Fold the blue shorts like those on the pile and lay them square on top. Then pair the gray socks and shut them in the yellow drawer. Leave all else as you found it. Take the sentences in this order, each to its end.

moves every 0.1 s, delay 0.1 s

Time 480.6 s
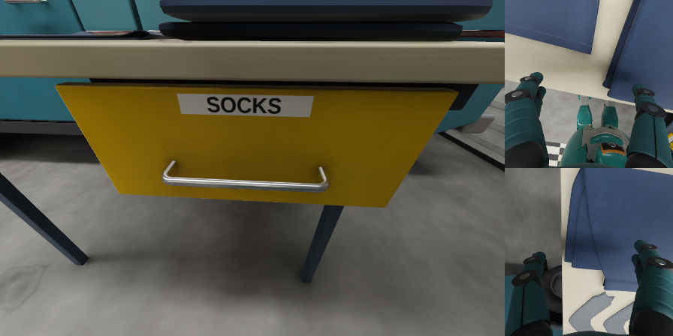C536 R539480330500600500401500489126t500425646i512574647m488574647e605434298 L463485313500600501599500512126t500575645i512426647m488426647e392439294 E493536

hold
R500498500 L500498500
R500494500e500501502 L500494500e501501501
R500489500e500500503 L500489500e501500502
R500485500e499495503 L500485500e502494501
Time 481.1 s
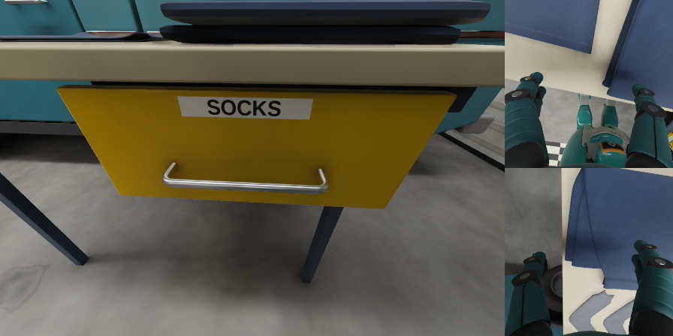C537 R539480330500600500401500489126t500425646i512574647m488574647e605436298 L463484313500600501599500512126t500575645i512426647m488426647e392441294 E493536

R500480499e499491502 L500480500e502489500
R500475499501500500500e498488502 L500476499501500500500e503486500
R500473500e497486502 L500474499e503483499
R500475501e497484501 L500475500e503482499
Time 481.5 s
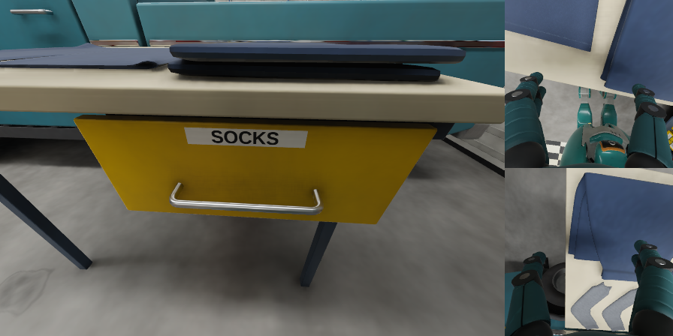C536 R539478330500600501401500489126t500425646i512574647m488574647e604441298 L463483312500600502599500512126t500575645i512426647m488426647e393445294 E493536

R500478500e498484500 L500478501e502482498
R500479500e498485500 L500479500e502482498
R500480500e498484500 L500480500e502483498
R500480500e499482499 L500479500e502481497
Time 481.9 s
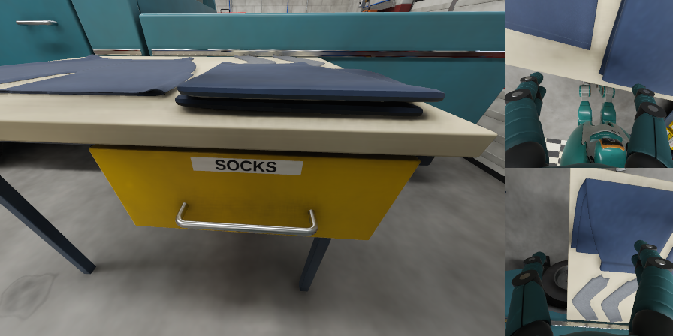C536 R539477329500600501401500489126t500425646i512574647m488574647e603442298 L463482312500600502599500512126t500575645i512426647m488426647e394445292 E493536

R500478500e499480498 L500478500e501479496
R500477499501500500500e498480498 L500477500e501478496
R500477499e498481498 L500477499501500500500e502479496
R500479500e498481497 L500479499e502479495
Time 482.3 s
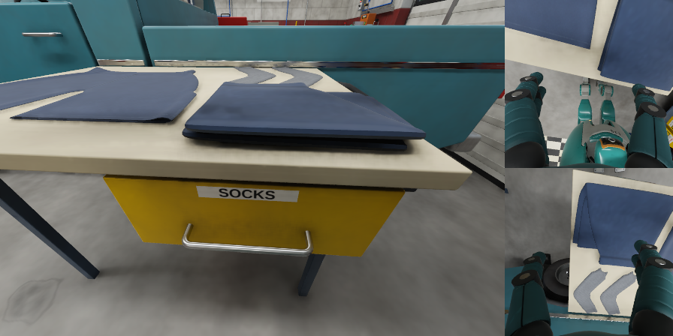C536 R540477327500600502401501489126t500425646i512574647m488574647e603443295 L463482310500600502599500512126t500575645i512426647m488426647e395446289 E493536

R500478500e498480497 L500479500e502478494
R500478500e498479495 L500479500e502477493
R500477500e498477494 L500478500e502475492
R499479499e498479494 L500479499e502476492
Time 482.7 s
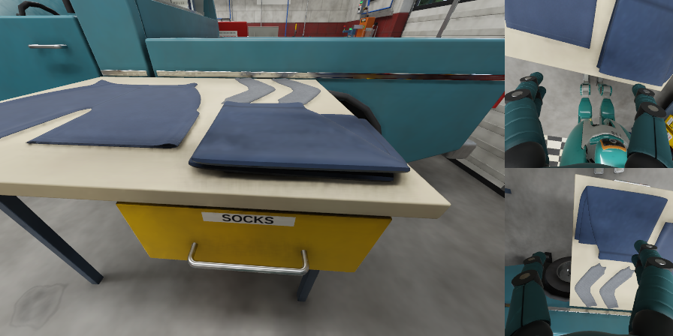C536 R540478326500600502401500489126t500425646i512574647m488574647e602445292 L463483309500600503599500512126t500575645i512426647m488426647e396447284 E493536

R500483499501500500500e498483494 L500482499e502481492
R500482500e497483493 L500482500e503480490
R500479500e495480491 L500480500e504476487
R500482500499500500500e494480490 L500482500e505476485
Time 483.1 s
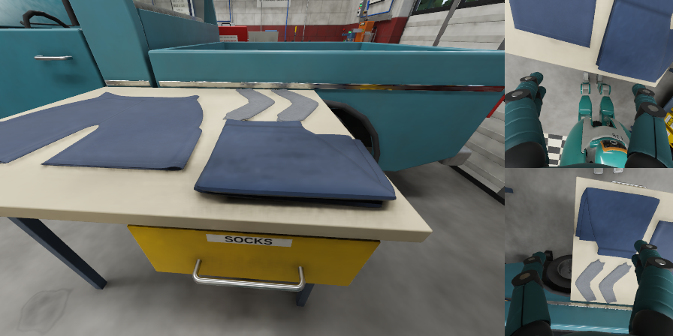C537 R540481324500600503401500489126t500425646i512574647m488574647e600449288 L463486307500600503599500512126t500575645i512426647m488426647e397449278 E493536

R500488501e493483489 L500487500e506479484
R499493501499500500500e493490491 L500493501499500500500e506486486
R499499502499500500500e494499496 L500499502e504495493
R500505502498500500500e496506501 L500505502498500500500
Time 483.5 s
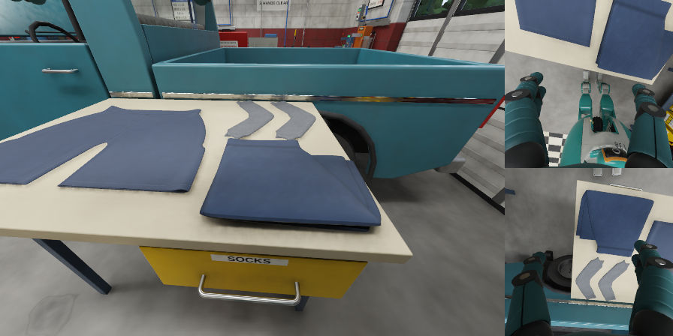C536 R540489324500600501401500489126t500425646i512574647m488574647e597455284 L463493307500600501599500511126t500575645i512426647m488426647e400453272 E493536

Re499505502
hold
hold
R500497499
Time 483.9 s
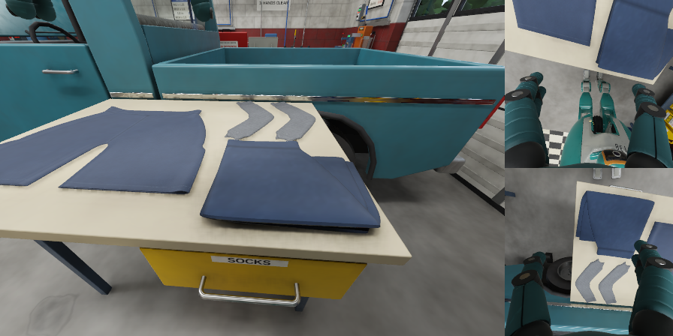C537 R540490324500600499401500489126t500425646i512574647m488574647e597456284 L463494307500600500599500512126t500575645i512426647m488426647e400454273 E493536

E504500
E524499
E555497
E584495
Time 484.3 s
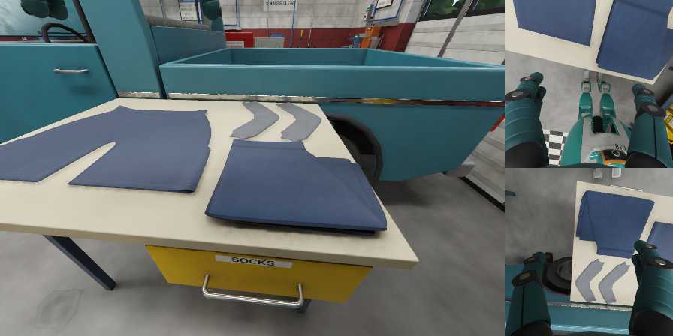C536 R548489320500600499400500498126t500425646i512574647m488574647e601456275 L470494310500600500600500503126t500575645i512426647m488426647e404454281 E499536

E598494
E589494
E561496
hold
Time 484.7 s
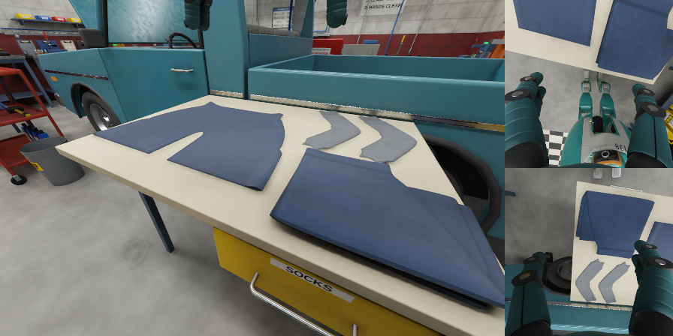C535 R578490293500600500406500535126t500425646i512574647m488574647e610457232 L502495313500600500594500465126t500575645i512426647m488426647e430454310 E520535

hold
hold
hold
hold
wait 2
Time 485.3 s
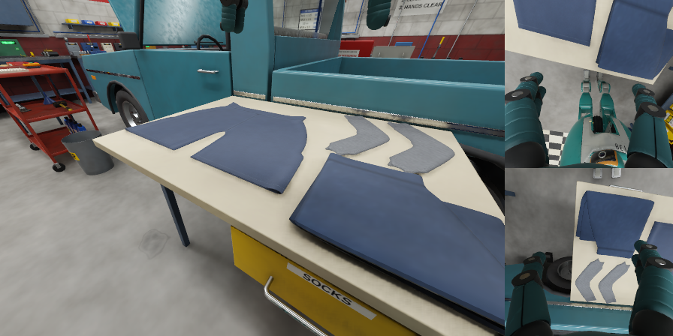C535 R580490290500600500408500539126t500425646i512574647m488574647e610457227 L505495312500600500592500461126t500575645i512426647m488426647e433454313 E523534

hold
B500502499
B500504498
B499506497
B499507496
B499508495
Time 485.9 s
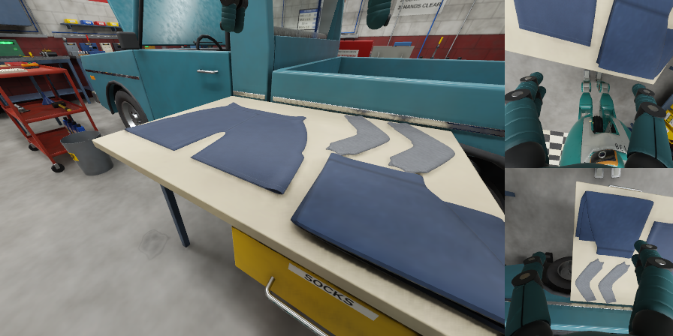C535 R580490290500600500408500539126t500425646i512574647m488574647e610457227 L505495312500600500592500461126t500575645i512426647m488426647e433454313 E523534

B500510494
B500512493
L499500501 B499514492
B499515492
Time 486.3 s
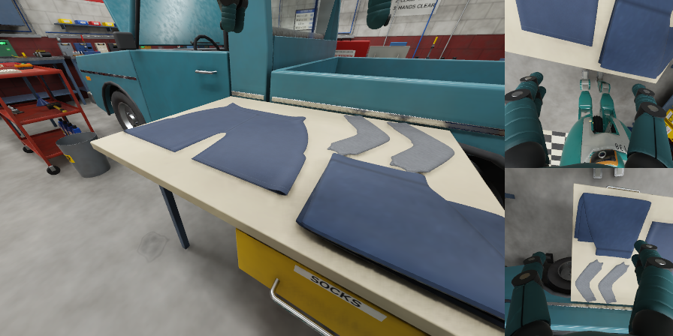C535 R580490290500600500408500539126t500425646i512574647m488574647e610456227 L505494312500600501592500461126t500575645i512426647m488426647e433454314 E523534

B499516491
B498518490
B498520488
B499521488
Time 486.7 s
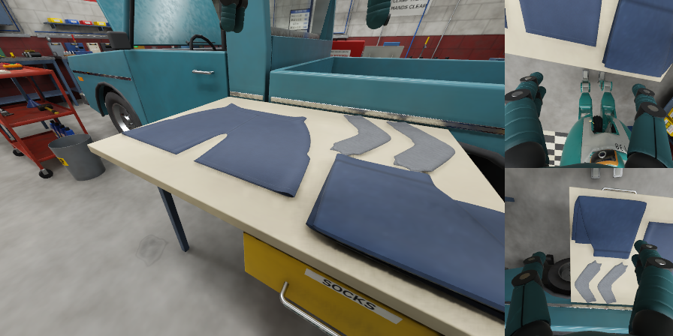C535 R580490290500600500408500539126t500425646i512574647m488574647e610456227 L505494312500600501592501461126t500575645i512426647m488426647e433454313 E523534

B499522487
B498523487
B498525486
B498527485
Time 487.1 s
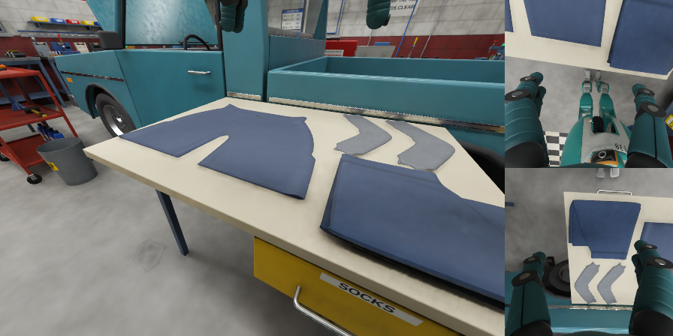C535 R580490290500600500408500539126t500425646i512574647m488574647e609457226 L505494312500600500592501461126t500575645i512426647m488426647e432454314 E523534

B499528484
B499528484
B498529483
B498531482
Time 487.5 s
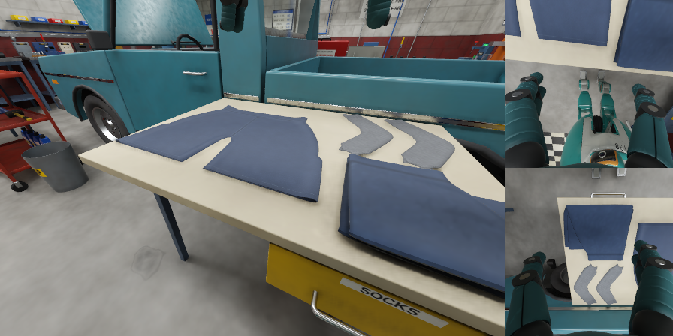C535 R580490290500600500408500539126t500425646i512574647m488574647e611456227 L505494312500600501592500461126t500575645i512426647m488426647e434454313 E523534

B498532481
B498533481
B498534481
B498535480
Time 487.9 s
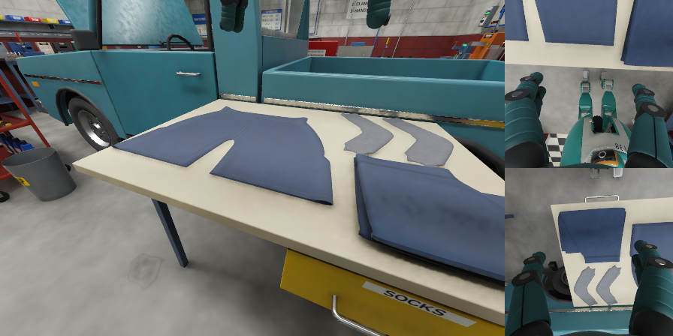C535 R580490290500600500408500539126t500425646i512574647m488574647e609457226 L505494312500600501592500461126t500575645i512426647m488426647e432454314 E523534

B498536480
B498537480
B497537479
B497537478
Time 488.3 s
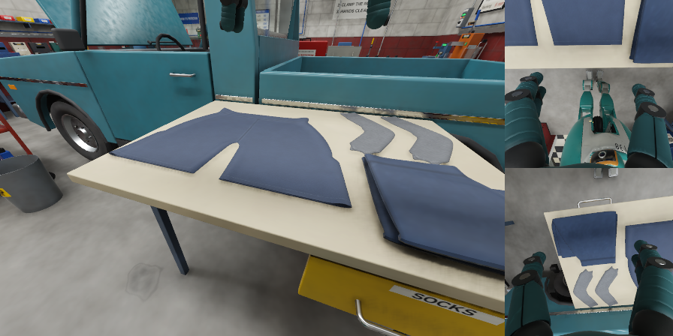C535 R580490290500600500408500539126t500425646i512574647m488574647e609456226 L505494312500600501592500461126t500575645i512426647m488426647e432454314 E523534

B498538478
B498539478
B498540477
B498540477
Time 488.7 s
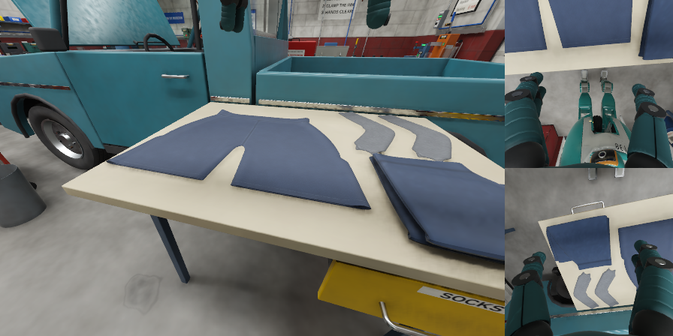C535 R580490290500600500408500539126t500425646i512574647m488574647e609457226 L505494312500600501592501461126t500575645i512426647m488426647e432454314 E523534

B498540477
B497540477
B497540477
B498541477
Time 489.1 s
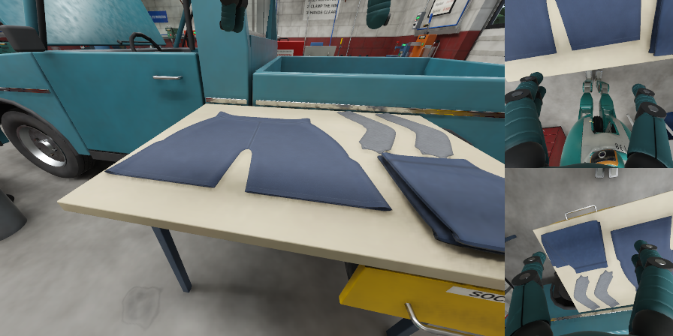C535 R580490290500600500408500539126t500425646i512574647m488574647e610456227 L505494312500600501592501461126t500575645i512426647m488426647e433454313 E523534

B498541477
B498540477
B498540477
B498540477
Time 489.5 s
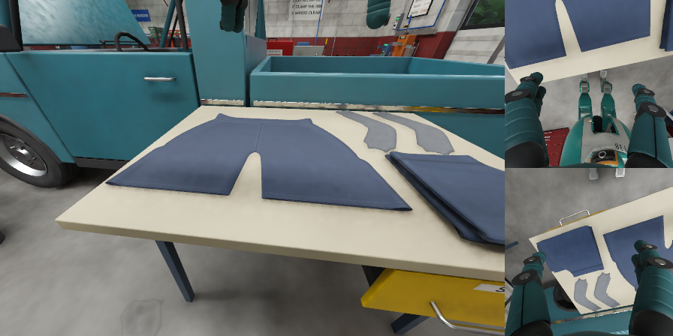C535 R580490290500600500408500539126t500425646i512574647m488574647e609456226 L505494312500600501592500461126t500575645i512426647m488426647e432454314 E523534

B497541477
B497540477
B498540477
B498539478
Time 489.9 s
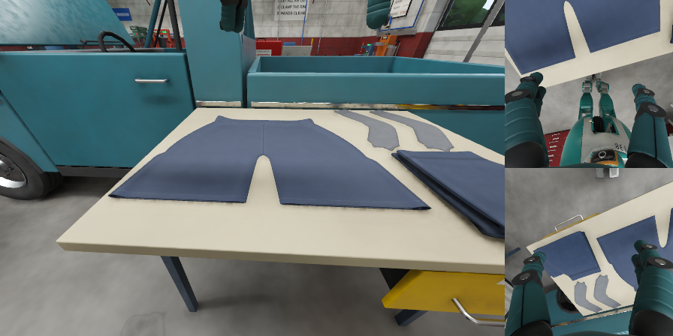C535 R580490290500600500408500539126t500425646i512574647m488574647e611456227 L505494312500600501592500461126t500575645i512426647m488426647e434454313 E523534

B498539478
B498538478
B498537479
B498537479
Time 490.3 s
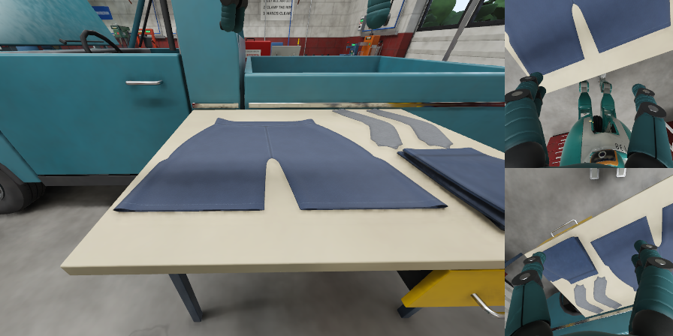C535 R580490290500600500408500539126t500425646i512574647m488574647e609456226 L505494312500600501592500461126t500575645i512426647m488426647e432454314 E523534

B498536479
B497535480
B497534481
B498534481
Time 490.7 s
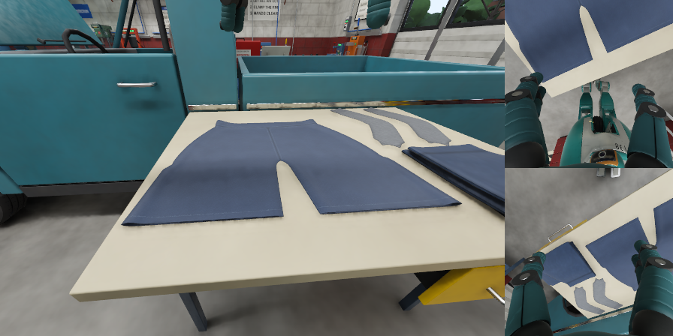C535 R580490290500600500408500539126t500425646i512574647m488574647e609456226 L505494312500600501592500461126t500575645i512426647m488426647e432454314 E523534

B498533481
B498531482
B498530483
B499530483
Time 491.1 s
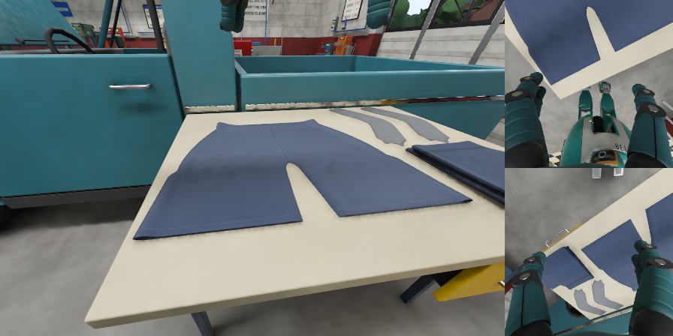C535 R580490290500600500408500539126t500425646i512574647m488574647e609456226 L505494312500600501592500461126t500575645i512426647m488426647e433454314 E523534

B499528484
B498527485
B498526485
B498524486
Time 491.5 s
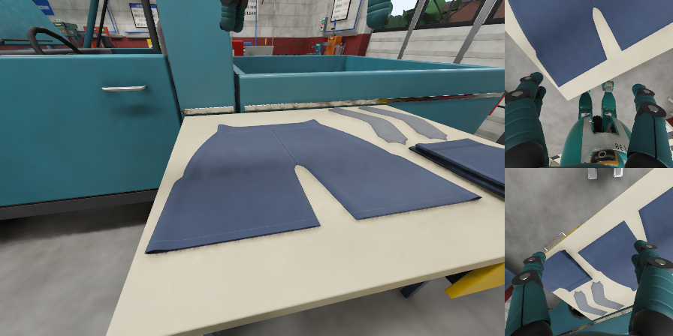C535 R580490290500600500408500539126t500425646i512574647m488574647e611456227 L505494312500600500592500461126t500575645i512426647m488426647e433454313 E523534

B498523487
B499522488
B499520488
B499519489
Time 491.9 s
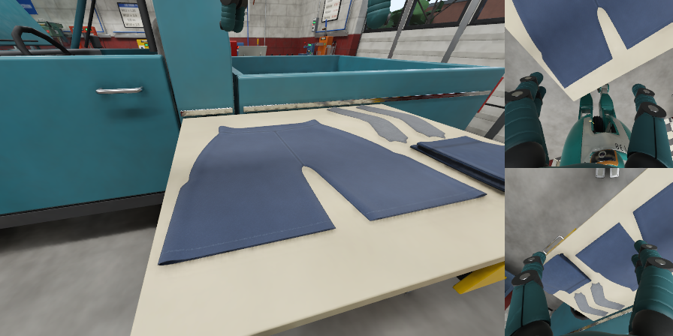C535 R580490290500600500408500539126t500425646i512574647m488574647e610456227 L505494312500600501592500461126t500575645i512426647m488426647e433454314 E523534

B499517490
B499516491
B499514492
B499513493
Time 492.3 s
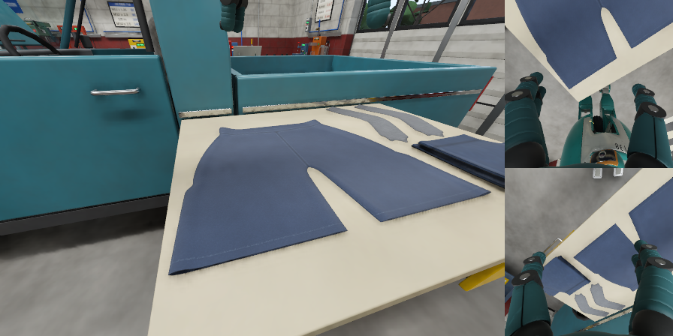C535 R580490290500600500408500539126t500425646i512574647m488574647e610456227 L505494312500600501592500461126t500575645i512426647m488426647e433454314 E523534

B499511494
B499509494
B499508495
B500506496
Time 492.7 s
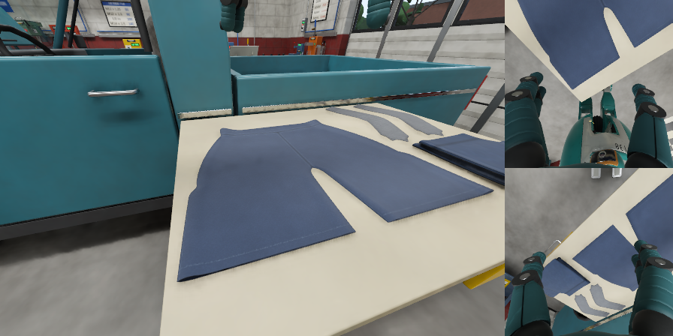C535 R580490290500600500408500539126t500425646i512574647m488574647e610456227 L505494312500600501592500461126t500575645i512426647m488426647e433454313 E523534

B500505498
B500503499
hold
hold
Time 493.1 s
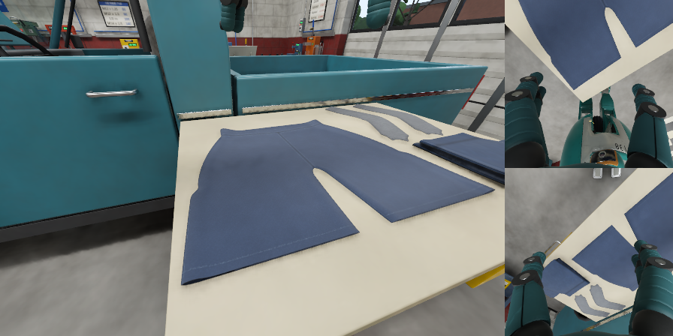C535 R580490290500600500408500539126t500425646i512574647m488574647e611456227 L505494312500600501592500461126t500575645i512426647m488426647e433454313 E523534

hold
hold
hold
R500503501 L500503500
R501511501499500501500e503515506 L501510501499500501500e502512507
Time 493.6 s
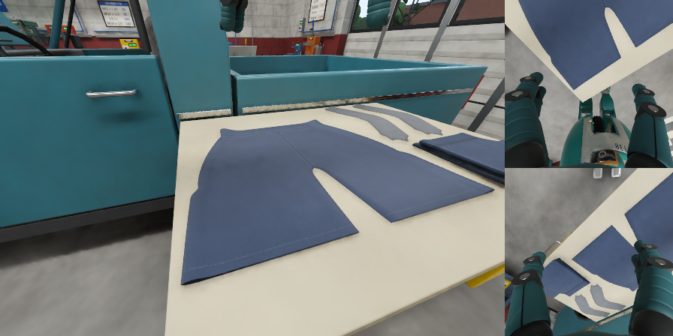C535 R580490290500600500408500539126t500425646i512574647m488574647e611457227 L505494312500600501592500461126t500575645i512426647m488426647e433454313 E523534

R501521502498500501500e507530512 L501520502498500501500e504525514
R501528502498500501500e510539515 L501527502498500501500e504534519
R500525501e510537512 L501524501e503533518
R500523499e510531509 L500523499e503533515
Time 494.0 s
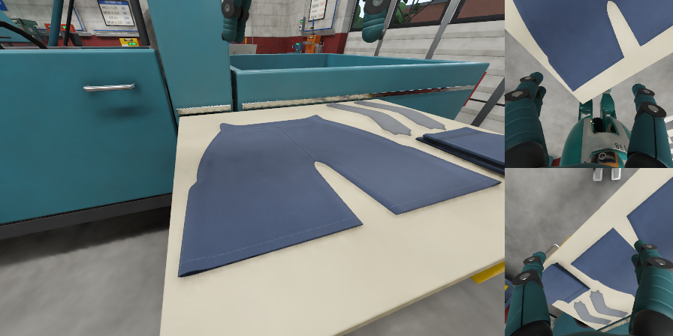C535 R581492291498600497408500539126t500425646i512574647m488574647e614464232 L506496313498600498592501461126t500575645i512426647m488426647e435459320 E523534

R500519498e508524507 L499519498e503530513
R499515499e507519506 L499516499e503527511
R500517500e506519505 L500517499e504527510
R500517499e505519504 L500517499e505526509
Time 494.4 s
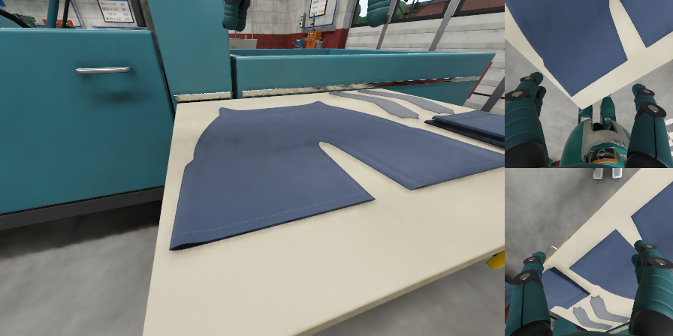C535 R581488292499600498408500539126t500425646i512574647m488574647e618461236 L506493314499600499592501461126t500575645i512426647m488426647e437460327 E523534

R500516499501500499500e505518504 L500516499e504525508
R500516499e504519503 L500517500501500499500e504527507
R499516499e504519503 L500516500e504526506
R500513500e503517503 L500513500501500500500e505523505
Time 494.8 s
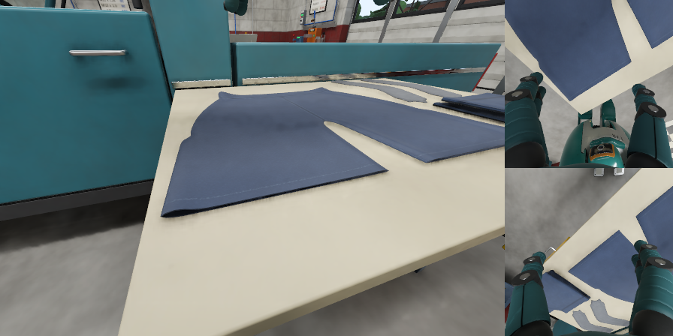C535 R582485293500600499408500539126t500425646i512574647m488574647e621458238 L507489315500600499592500461126t500575645i512426647m488426647e440460331 E523534

R500508499501500500500e502514503 L500508499e506518504
Re501505501 L500502499e503509502
hold
R500499501
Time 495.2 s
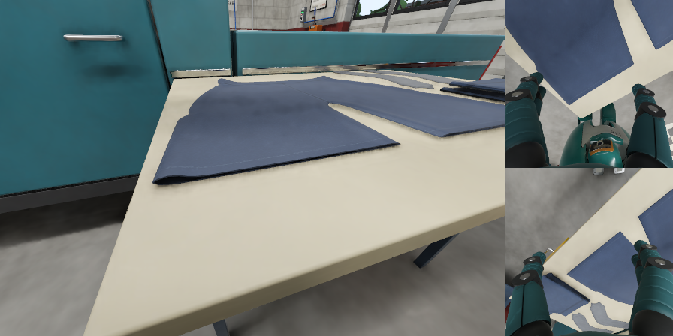C535 R582480293500600500408500539126t500425646i512574647m488574647e622455240 L507485316500600500592500461126t500575645i512426647m488426647e442458333 E523534

L500503500500500500500
hold
R498502500t500505500i500495500m500495500 L499501501t500495500i500505500m500505500
R492503499500498500500t500512500i500488500m500488500e499496501 L497503505500498500500t500488500i500512500m500512500
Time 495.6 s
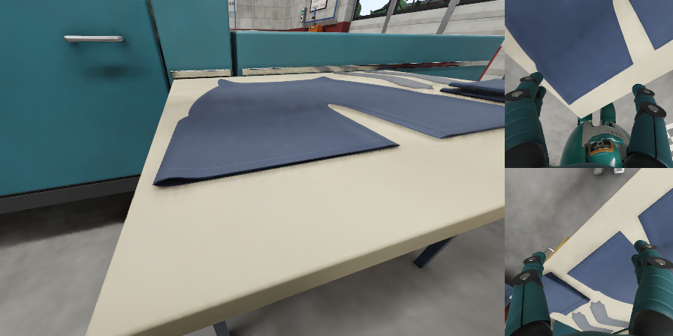C535 R582481293500600500408500539126t500425646i512574647m488574647e622455240 L507485316500600501592500461126t500575645i512426647m488426647e441458333 E523534

R484505500500497500500e497491503 L494505511500497500500t500488500i500512500m500512500e487497500
R474507500500495500500t500510499i500490499m500490499e495487507 L490506518500495500500t500490500i500511500m500511500e481492499
R467509499500494500500t500507500i500489500m500489500e493486510 L488507522500494500500t500493500i500511500m500511500e478489498
R465509500500494500500t500506500i500489500m500489500e491485512 L488507523500494500500t500495500i500511500m500511500e478488497
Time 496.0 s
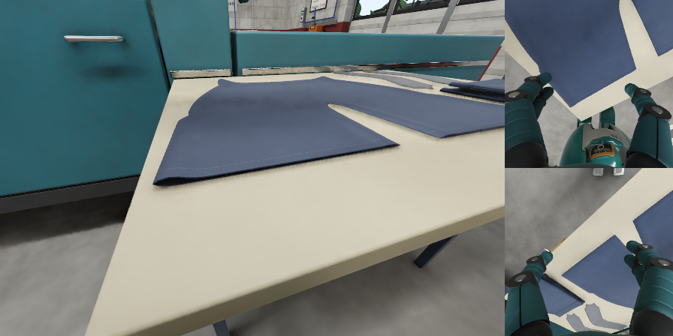C535 R573483293500600500406500534103t500439646i512559647m488559647e620450243 L504487322500600501594500467104t500561646i512441647m488441647e434455332 E523534

R465509500500493500500t500506500i500488500m500488500e489487514 L487507523500494500500t500495500i500511500m500511500e478488496
R466509500500493500500t500506500i500489500m500489500e488492518 L487508523500493500500t500494500i500511500m500511500e481489496
R466510500500493500500t500507500i500488500m500488500 L487509523500493500500t500492500i500511500m500511500e482492496
R466509500500494501500t500508500i500488500m500488500 L488508524501493500500t500492500i500511500m500511500e485492496
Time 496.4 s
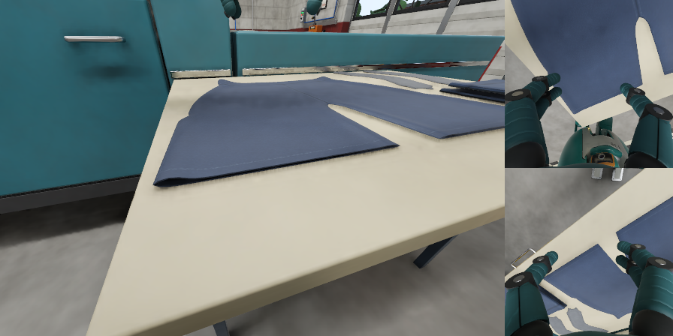C535 R560486293501600500403501525085t500445646i512547647m488547647e616446248 L499490331500600500597500475086t500556646i512452647m488452647e427452331 E523534

R465509500500494501500t500509500i500488500m500488500 L488507524501493500500t500491500i500512500m500512500
R465509500500493500500t500509500i500495500m500495500 L488507523500494500500t500491500i500510500m500510500
R465510500500493500500t500509500i500495500m500495500 L487508523500494500500t500491500i500505500m500505500
R465509500500493500500t500509500i500496500m500496500 L487508523500493500500t500491500i500504500m500504500
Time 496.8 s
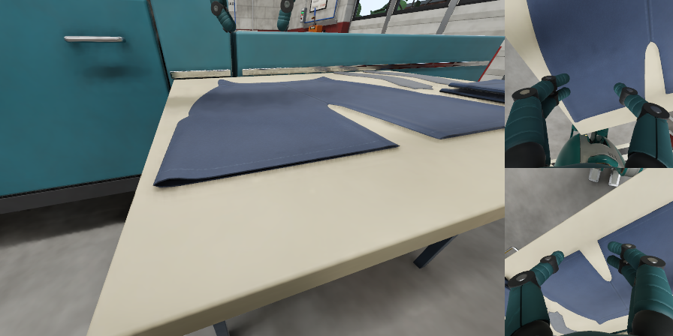C535 R544491293500600500401500515062t500455646i512535647m488535647e608448259 L493494341500600500599500485063t500545646i512466647m488466647e422450330 E523534

R466509500500494500500t500500499i500498500m500498500 L487508523500493500500i500501500m500501500
R466509500500494501500t500509498i500491498m500491498 L488508523501494500500t500492498i500508498m500508498
R466509499500493501500t500504500i500499500m500499500 L488508523501494500500t500496500i500501500m500501500
R466509500500493500500t500505500 L487508523500493500500t500492499i500506499m500506499
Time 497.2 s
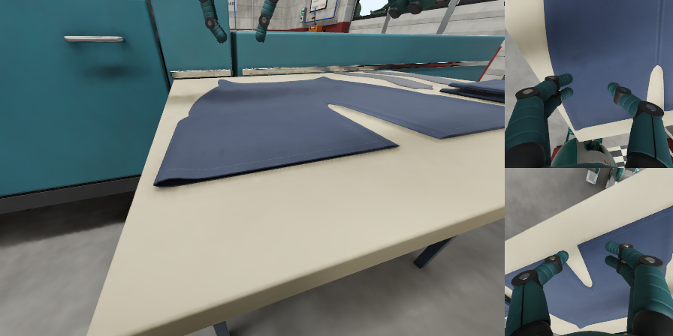C535 R529494293500600500400500505052t500461645i512531647m488531647e598449269 L488497351500600500600500495050t500536646i512469647m488469647e418452329 E523534

R465509500500493500500t500504500i500498500m500498500 L487507523500493500500t500498500i500497500m500497500
R465509500500494500500t500502500i500501500m500501500e471501517 L487507523500493500500
R466509500500494500500i500501500m500501500e471500515 L488508523500493500500
R466509500500493501500 L488508523501494500500
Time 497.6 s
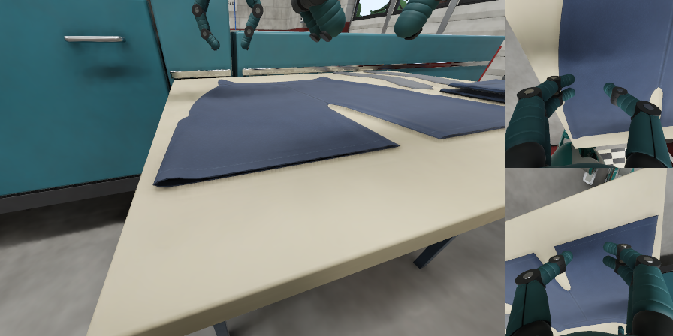C535 R514498293501600500400501495044t500468645i512529646m488529646e585450277 L482500361500600500600500506044t500531645i512471646m488471646e417454329 E523534

R465509500501493501500 L488507523501494500500
R466509500501493500500 L487508522500494500500
R465509500500493500500 L488507522500493500500
R465509499500494500500 L488508523501493501500
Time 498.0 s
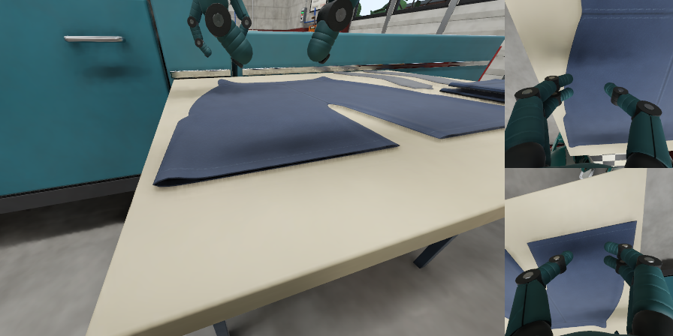C535 R497503294501600500401501483045t500468645i512530647m488530647e568452284 L476503373500600500599500516046t500532645i512469646m488469646e417456329 E523534

R466509499500494500500 L488508523501494501500
R470508500500494501500 L489507520500494500500
R475507500500495501500 L491505517500495500500
R481505500500496500500 L493504513501496500500
